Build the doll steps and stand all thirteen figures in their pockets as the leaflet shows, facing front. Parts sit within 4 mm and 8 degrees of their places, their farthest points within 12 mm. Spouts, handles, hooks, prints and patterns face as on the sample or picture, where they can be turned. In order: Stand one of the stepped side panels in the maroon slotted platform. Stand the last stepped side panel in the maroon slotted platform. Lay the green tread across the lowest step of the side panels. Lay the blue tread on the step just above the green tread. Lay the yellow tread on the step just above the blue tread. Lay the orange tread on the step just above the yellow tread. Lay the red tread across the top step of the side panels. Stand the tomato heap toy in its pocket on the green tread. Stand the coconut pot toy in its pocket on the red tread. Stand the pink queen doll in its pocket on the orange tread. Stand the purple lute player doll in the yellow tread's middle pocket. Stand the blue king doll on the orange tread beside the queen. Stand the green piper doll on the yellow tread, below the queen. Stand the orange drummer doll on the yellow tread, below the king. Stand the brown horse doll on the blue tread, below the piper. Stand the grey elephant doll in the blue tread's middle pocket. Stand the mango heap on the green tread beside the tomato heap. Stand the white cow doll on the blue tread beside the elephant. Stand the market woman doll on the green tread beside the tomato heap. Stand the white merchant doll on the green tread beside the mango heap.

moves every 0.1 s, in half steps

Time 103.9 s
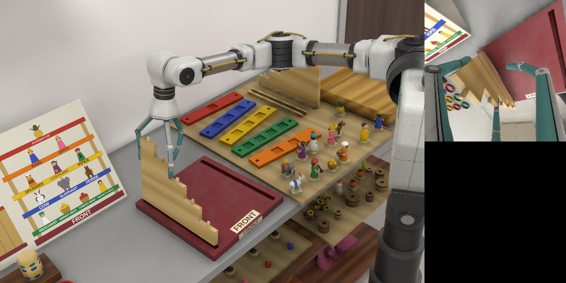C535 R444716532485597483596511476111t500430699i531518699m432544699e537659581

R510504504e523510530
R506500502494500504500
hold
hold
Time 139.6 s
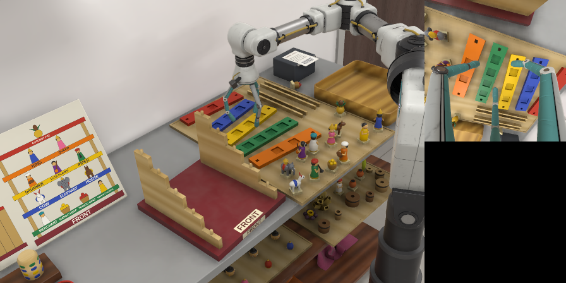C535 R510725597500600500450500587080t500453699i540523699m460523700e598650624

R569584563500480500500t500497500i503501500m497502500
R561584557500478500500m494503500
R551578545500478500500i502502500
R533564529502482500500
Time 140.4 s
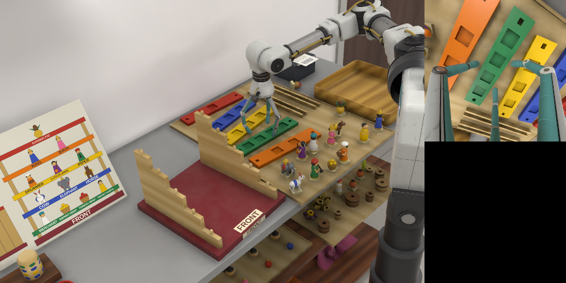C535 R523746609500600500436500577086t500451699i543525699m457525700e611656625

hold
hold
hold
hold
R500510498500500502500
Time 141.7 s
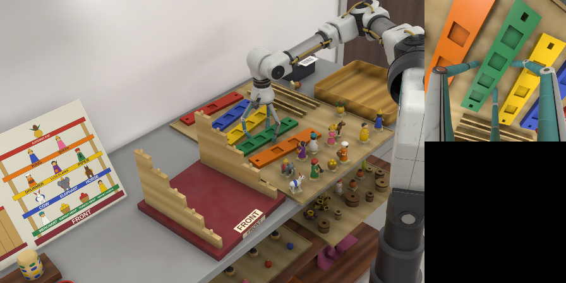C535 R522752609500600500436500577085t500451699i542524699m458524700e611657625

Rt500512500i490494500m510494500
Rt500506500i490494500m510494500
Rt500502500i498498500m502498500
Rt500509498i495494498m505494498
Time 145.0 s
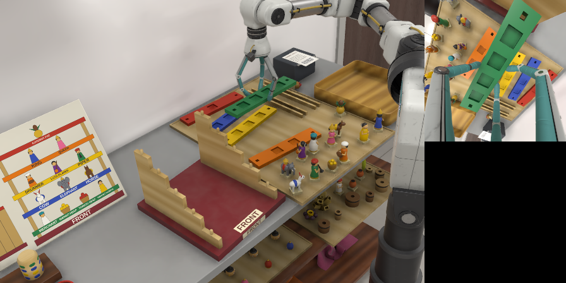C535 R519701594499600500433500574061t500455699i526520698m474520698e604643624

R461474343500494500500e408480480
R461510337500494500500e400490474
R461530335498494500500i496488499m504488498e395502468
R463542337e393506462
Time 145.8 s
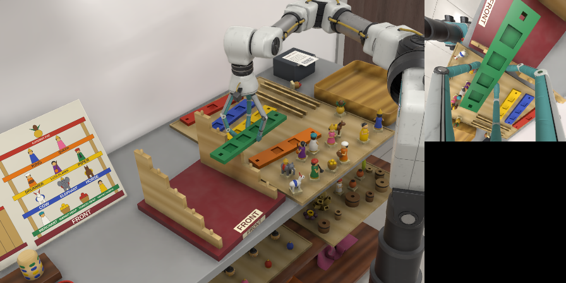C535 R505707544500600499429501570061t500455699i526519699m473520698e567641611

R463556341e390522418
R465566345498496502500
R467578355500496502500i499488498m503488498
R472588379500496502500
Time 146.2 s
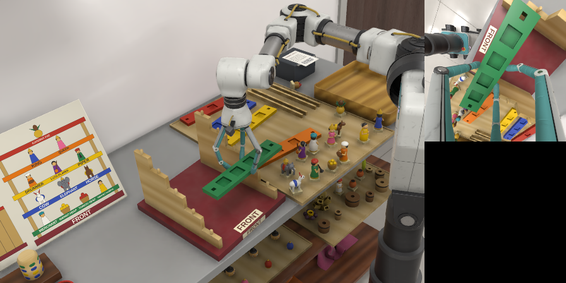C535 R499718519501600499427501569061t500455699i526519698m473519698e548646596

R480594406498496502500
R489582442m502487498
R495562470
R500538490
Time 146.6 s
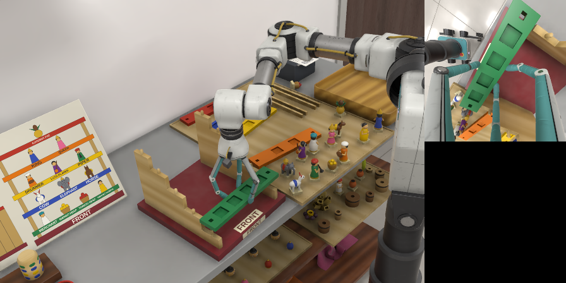C535 R496732507500600499426501567061t500454699i527518698m473519698e541654588

R502520496
R502508498i500489499m501487498
hold
hold
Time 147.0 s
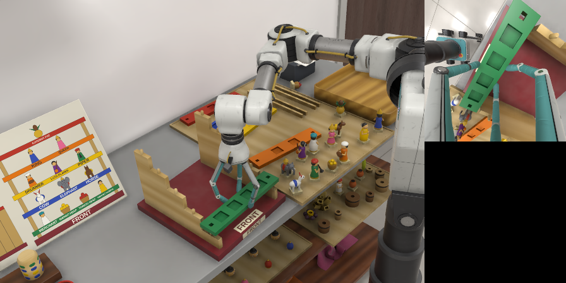C535 R496734507500600498426501567061t500454699i527518698m473518698e541656588

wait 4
R502500498
hold
hold
R498502500
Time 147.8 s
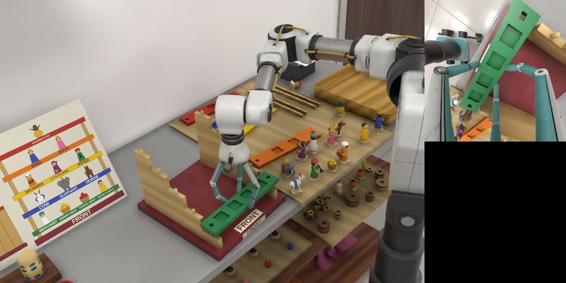C535 R496735507500600498426501567061t500454699i527518698m473518698e541656588

R496504502
R496506504502500498500
R498506502
R500508498
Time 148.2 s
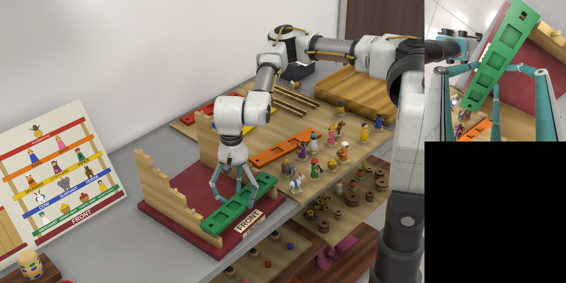C535 R496736508500600499426501567061t500454699i527518698m473518698e541657588

R502512496500500500500
R502518496
R502524496
R502524498i492493498m508493498
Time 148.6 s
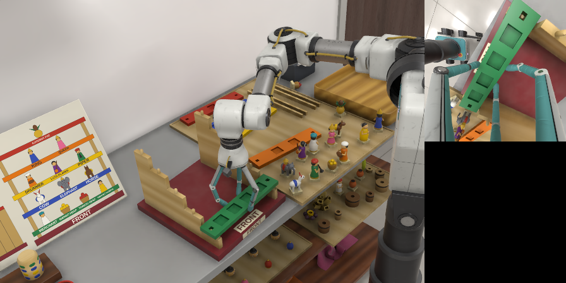C535 R496739508501600499426501567061t500454699i527518698m473518698e541658587

R502520498t500513498i494495498m506495498
R502514498t500504500i498498500m501498500
Rt500499500i502499500m497499500
Rt500498501i504500501m496499501
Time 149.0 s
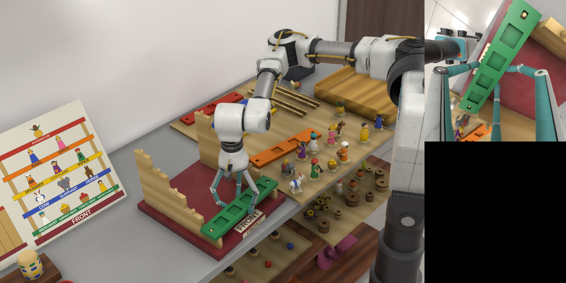C535 R496741508501600499426501567061t500453699i525520698m475520698e541660587

Rt500498500i504500500m496500500
Rt500498500i504501500m497501500
Rt500495500i507503501m492503501
Rt500494500i513505501m486505501
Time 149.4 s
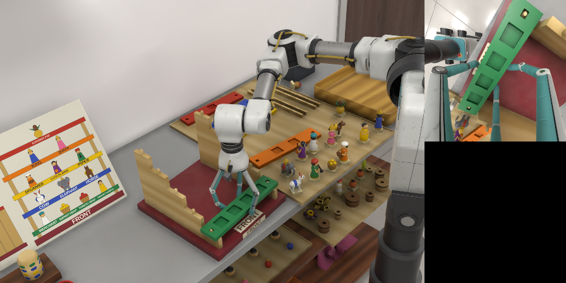C535 R496742508501600499426501567072t500449700i531521698m469521698e541660587

Rt500497500i511504501
Rt500501500i507502500
R502496496t500504500m498500501
R502484496t500504500
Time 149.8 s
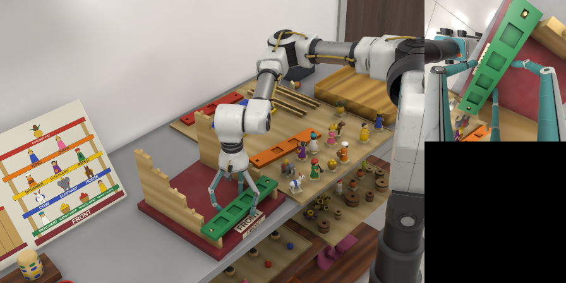C535 R496742508501600499426501567088t500448700i542525699m457525699e541660587

R502472498
R500458498
R500454498
R500462498
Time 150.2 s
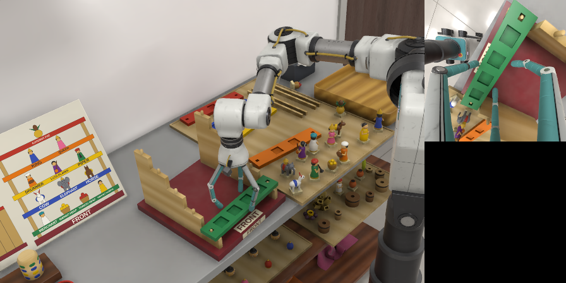C535 R496736508500600499426501567087t500450700i543525699m457525700e541657588

R502474498
hold
hold
R500496496
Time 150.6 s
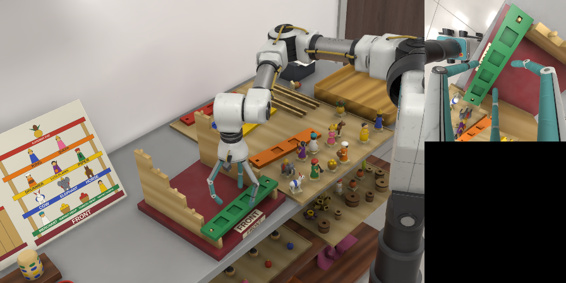C535 R496733508500600499426501567087t500450700i543525699m457525700e541656588

hold
hold
hold
hold
R522498508500500502500
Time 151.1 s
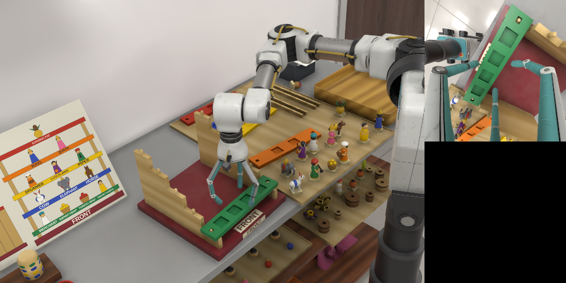C535 R496733508500600499426501567087t500450700i543525699m457525700e541656588

R544496521498500504500
R569496535
R583496544496500504500e567498573
R581498542498500504500
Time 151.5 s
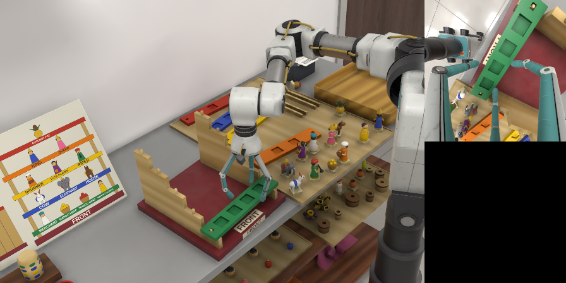C535 R506733513498600497426500567087t500450700i543525699m457525700e548656595

R569502535498500504500
R546510521
R524520508
R508528500
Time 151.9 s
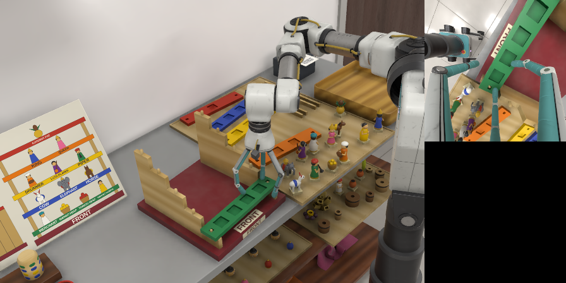C535 R513735517496600496426500567087t500450700i543525699m457525700e554657602

R502532498
R500530496
R502530496m500501501
R502528496
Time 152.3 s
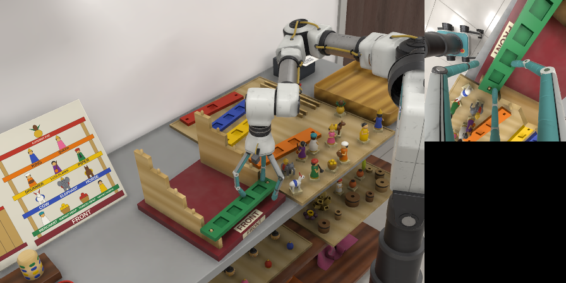C535 R513737517496600498426498567086t500450700i543525699m457524697e554658601

R502522496m499502503
R502506498
R502488498m499503504
R502476498m499503504
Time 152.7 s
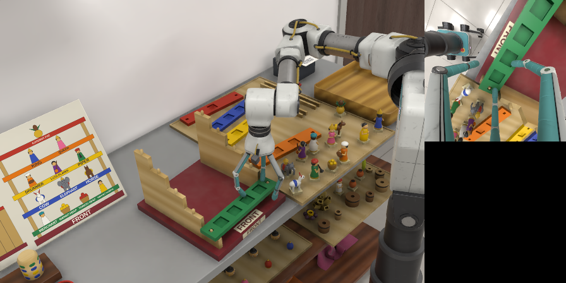C535 R513736517497600499426499567087t500450700i543525699m457524699e553658600

R502470498m499503503
R502472498m500501501
R502478496m501499499
Rm501498498
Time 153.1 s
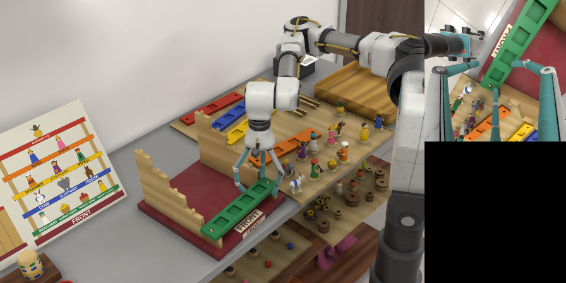C535 R513733517497600497426500567087t500450700i543525699m457526700e555656602

hold
hold
hold
R502478498
R500454500e504468504
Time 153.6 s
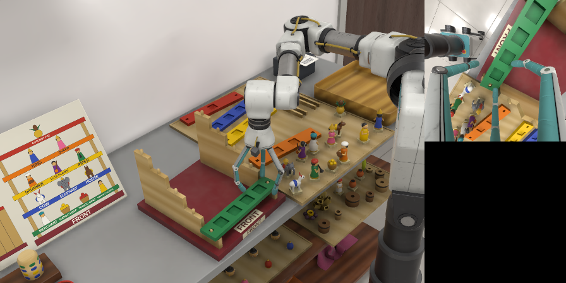C535 R513731517497600496426500567087t500450700i543525699m457525699e555656602

R500418506e510444510
R498390514
R495372538
R489370566502498498500
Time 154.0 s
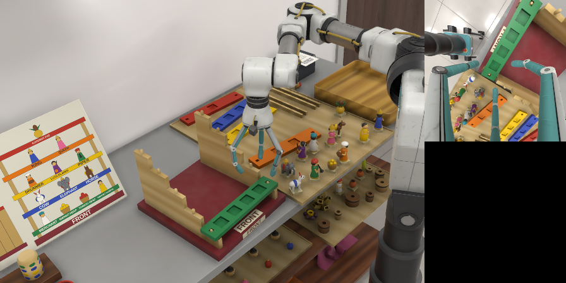C535 R512714521496600496426500567087t500450700i543525699m457525699e556646604

R482390600
R480420628502498498500
R475458646502498498500
R475486656
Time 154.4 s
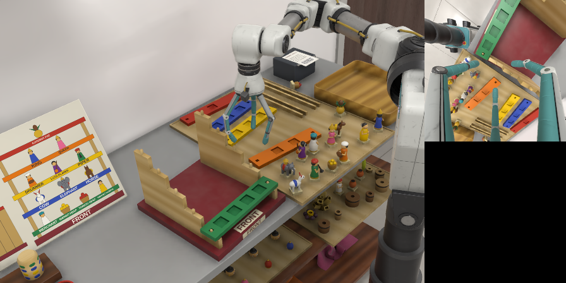C535 R508702542497600497425500566087t500450700i543525699m457525699e568640611

R473510658
R473522658
R473530658504498498500e569518531
R473532660
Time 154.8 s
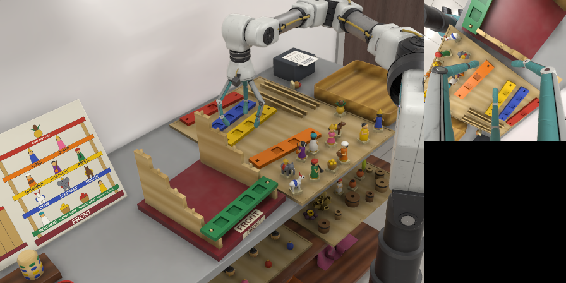C535 R504706568498600497425501566087t500450700i543525699m457525699e580644618

R473532658
R473532658
R473534658
R473534658504498500500
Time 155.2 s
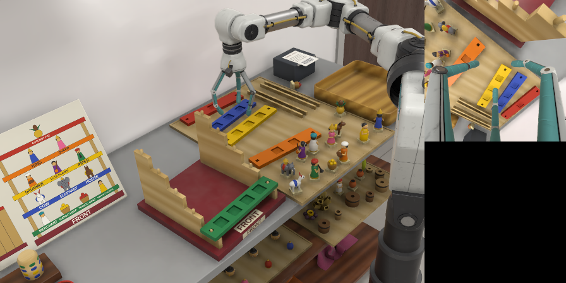C535 R499712594499600498424501566087t500450700i543525699m457525699e587646621

R473534658e508512504
R473536658
R473544654
R475556650
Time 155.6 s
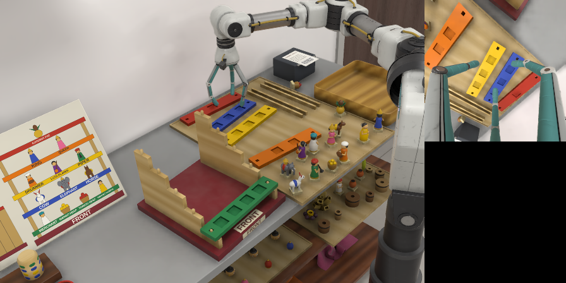C535 R494718620499600498424501565087t500450700i543525699m457525699e587649621

R477574640504498500500
R478590628
R484604600e454538483
R489610572504498500500e458540481
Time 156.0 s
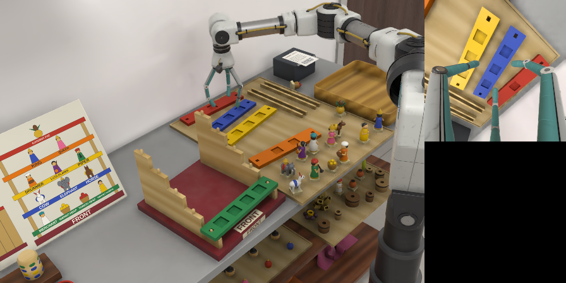C535 R491733640500600499423501564087t500450700i543525699m457525699e581654619

R495596542
R498572520
R500544504
R500522498
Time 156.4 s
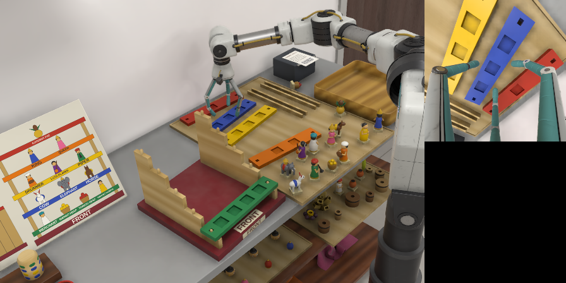C535 R490745644500600500423500564087t500450700i543525699m457525699e578659617

hold
hold
R502498496
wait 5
R502494496
hold
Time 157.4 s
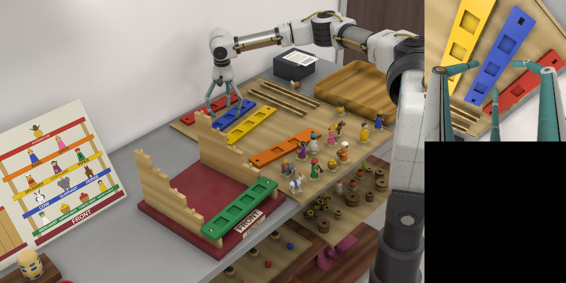C535 R490746644500600500423500564087t500450700i543525699m457525699e578659617

hold
hold
hold
R500510498
R500522500
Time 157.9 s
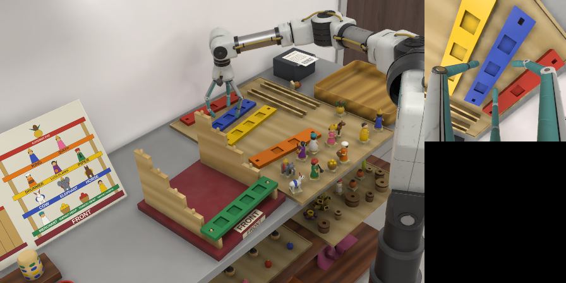C535 R490746644500600500423500564087t500450700i543525699m457525699e578659617

R500530500
R502528498
R502520496
hold
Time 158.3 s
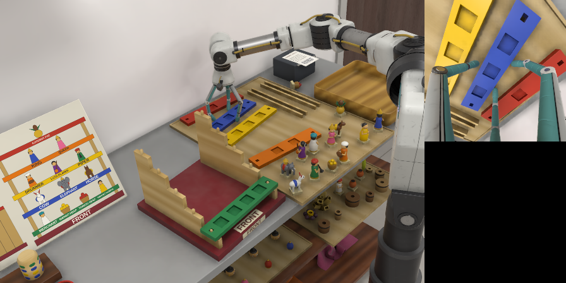C535 R490751644500600500423500564087t500450700i543525699m457525699e577662616

hold
Rt500503500i498498500m502498500
Rt500508500i493496500m507496500
Rt500512500i490494500m510494500
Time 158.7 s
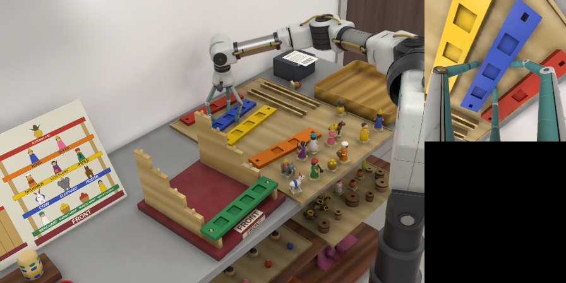C535 R490752644500600500423500564080t500454700i540523699m460523699e577662616

Rt500512500i490494500m510494500
Rt500501500i500498500m501498500
Rt500506499i495494499m505494499
Rt500513497i489490497m511490497
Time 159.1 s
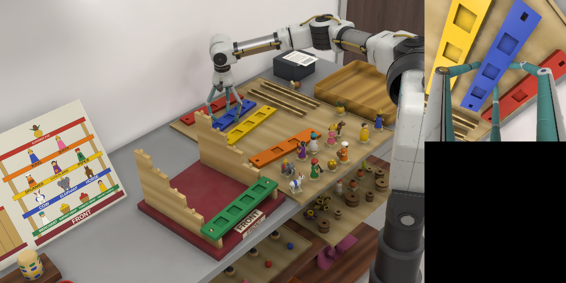C535 R490752644500600500423500564071t500456700i535522699m466522699e577662616

Rt500517497i485488497m515488497
Ri488489497m512489497
R502494498t500515498i492488498m507489498
R502492498i495488498m505487498
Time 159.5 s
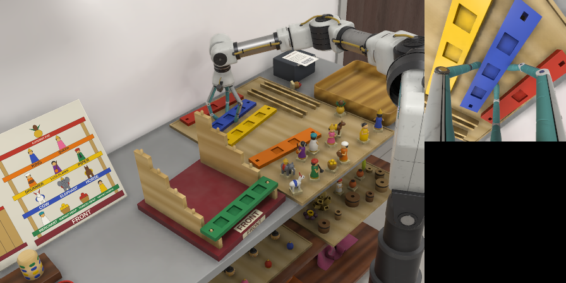C535 R490752644500600500423500564064t500456699i529521698m471521699e577662616

R502486498
R502480496i496487498m504487498
R502470496
R502464496i497487498m503487498
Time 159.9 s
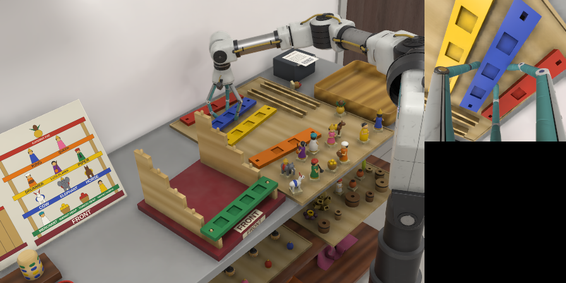C535 R490749644500600500423500564064t500455699i529519698m471520698e577661616

R502464496
R502470496i498488499m502487499
R502478496
R502484498
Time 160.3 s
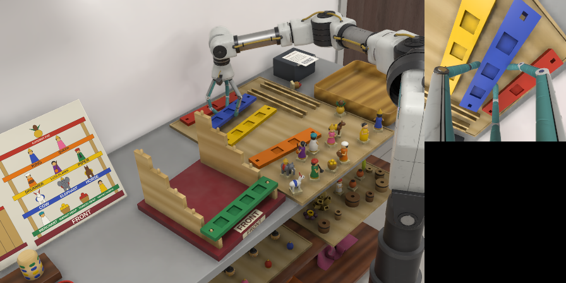C535 R490745644500600500423500564065t500454699i530519699m470519699e578660617

Ri499487498m501487498
hold
hold
hold
R502474496
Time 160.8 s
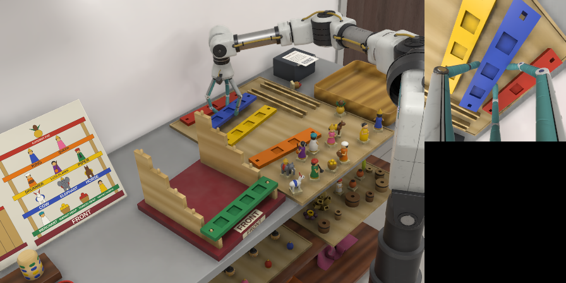C535 R490744644500600500423500564065t500454700i530518698m470518699e578659617

R502448494e498478502
R502408492500502500500e498462504
R502378486e502452504
R502350478e502442504
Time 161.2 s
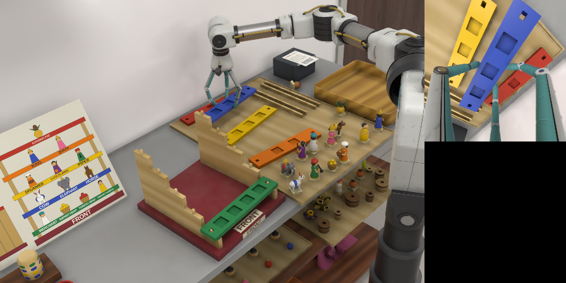C535 R490733644500600500423500564065t500454700i530518698m470518699e579654617

R503338466
R501334450
R499338432
R498352408500502498500
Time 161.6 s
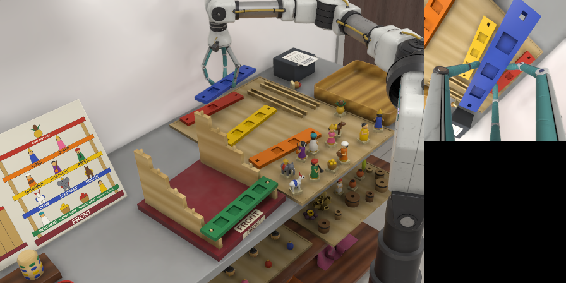C535 R489708637499600500423500564065t500454700i530518698m470518699e580645618

R496370386
R497400362e490462492
R497430344e488472492
R495462332e482480490
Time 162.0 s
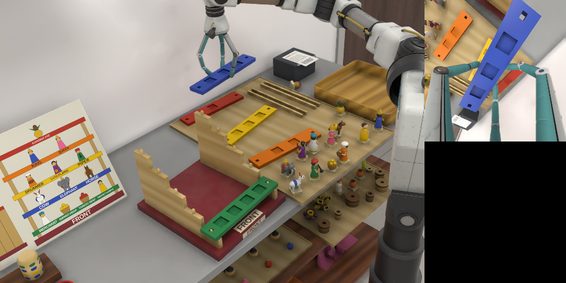C535 R488690617500600500424500565065t500454700i530518698m470518699e579638617

R495484326498502498500e472490485
R495496324e464492481
R495500322e458492477
R495502322
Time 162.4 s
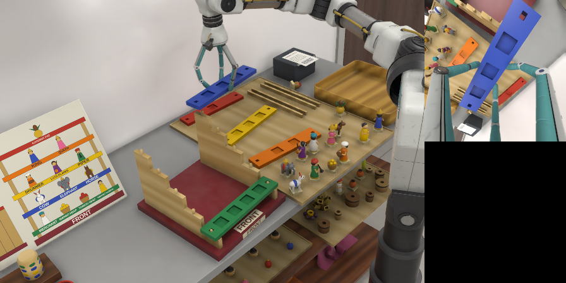C535 R487688590501600500425500566065t500454700i530518698m470518699e573636614

R495504322
R495504324
R495504324498502500500
R495510324e429490447
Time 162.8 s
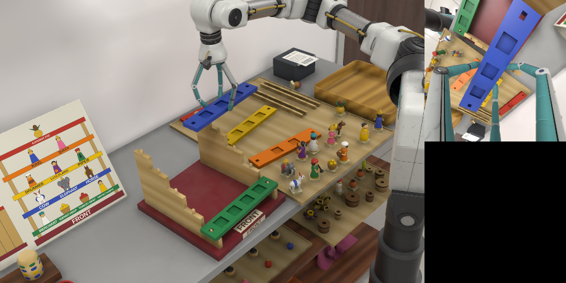C535 R486689562501600500425501566065t500454700i530518698m470518698e563634607

R495518324t500518497i500489499
R495538330
R497558340
R497590360500502500500
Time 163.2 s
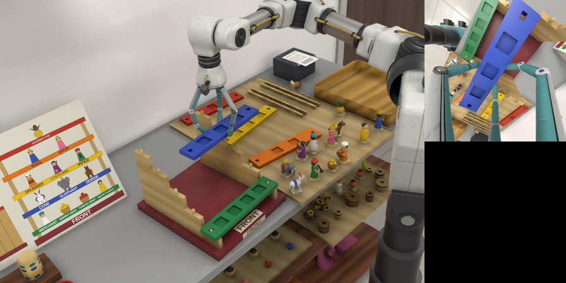C535 R485695534501600500425501566065t500453699i530518698m470518698e550634596

R498614384
R500628418e465562469
R501626448e476562480
R503602472
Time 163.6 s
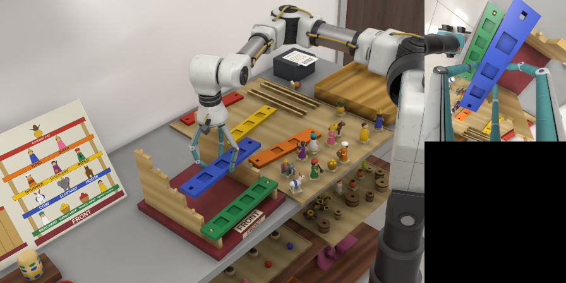C535 R484714519501600500426501567065t500453699i530518698m470518698e542643589

R504574486
R502542494
hold
R502508498
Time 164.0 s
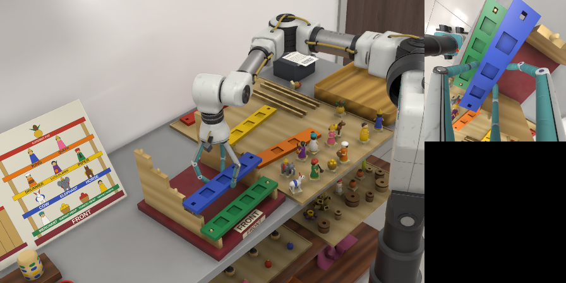C535 R485724517501600500426501567065t500453699i530518698m470518698e542648589

hold
hold
hold
R496502502498500500500
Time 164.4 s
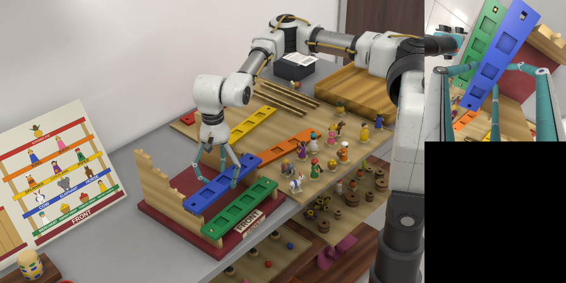C535 R485724517501600500426501567065t500453699i530518698m470518698e542649589

R494504504
R494506504
R496506502
R500508498
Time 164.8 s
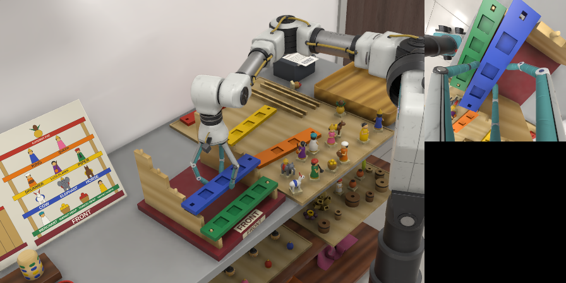C535 R483726518501600499426501567065t500453699i530518698m470518698e542649589

R502512498
R502518496
R504522496
R502520496
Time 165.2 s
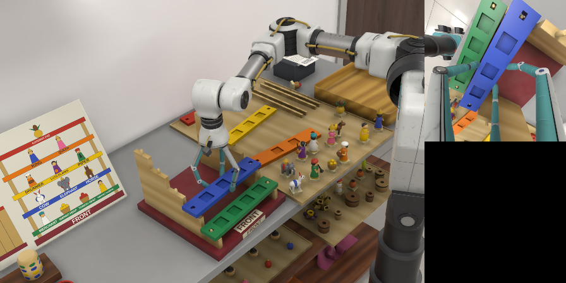C535 R484729518501600499426501567065t500453699i530518698m470517698e542651589

R502512496t500514498i499493499m502493499
Rt500505500i500497500m500497500
Rt500499500i501500500m499500500
Rt500499500i502500500m498500500
